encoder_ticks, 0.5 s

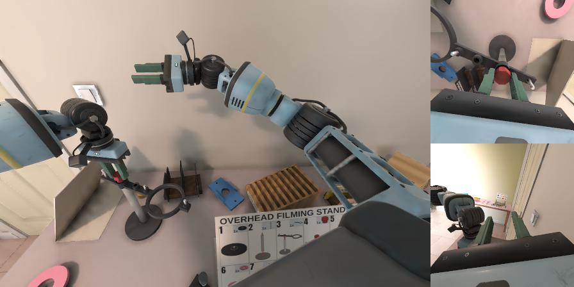R joints 104 26 -71 70 -31 39 -82, 607 8 583, 22 98 1, 89 -20 40, 40. L joints 112 26 -97 80 -80 90 -157, 533 144 304, 0 0 -100, 50 87 0, 33. Torso joints 500. Base. Head -21 35. Camera 119 -32 654, 76 -30 -58, -36 -93 0
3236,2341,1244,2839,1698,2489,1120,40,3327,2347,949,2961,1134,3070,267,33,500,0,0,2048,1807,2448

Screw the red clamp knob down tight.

3237,2342,1244,2840,1698,2489,1120,40,3327,2346,950,2960,1135,3072,267,44,500,0,0,2048,1807,2448
